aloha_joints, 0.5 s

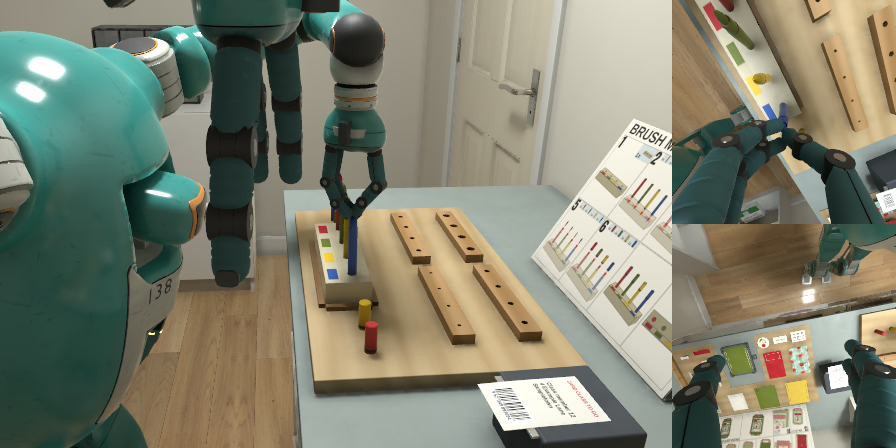R joints 131 104 -74 114 125 -115 -44, 321 -354 374, 0 0 -100, 0 100 0, 126, tips 0 -75 146, 12 74 147, -12 74 147. L joints 109 74 -77 128 -75 85 55, 372 172 175, 0 0 -100, 93 -38 0, 0, tips 0 6 146, 12 -9 147, -12 -4 146. Torso joints 449. Base. Camera 378 -688 493, -3 93 -37, 100 4 1
[1.894, 1.289, -1.335, 2.227, -1.315, 1.488, 0.962, 0.00, 0.000, 0.006, 0.146, 0.012, -0.009, 0.147, -0.012, -0.004, 0.146, 2.281, 1.810, -1.289, 1.983, 2.183, -2.006, -0.761, 1.00, 0.000, -0.075, 0.146, 0.012, 0.074, 0.147, -0.012, 0.074, 0.147, 0.449, 0.000, 0.000, 0.000]

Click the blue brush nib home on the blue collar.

[1.888, 1.288, -1.336, 2.228, -1.320, 1.484, 0.961, 0.00, 0.000, 0.005, 0.145, 0.012, -0.007, 0.147, -0.012, -0.003, 0.146, 2.281, 1.810, -1.289, 1.983, 2.183, -2.006, -0.761, 1.00, 0.000, -0.075, 0.146, 0.012, 0.074, 0.147, -0.012, 0.074, 0.147, 0.449, 0.000, 0.000, 0.000]
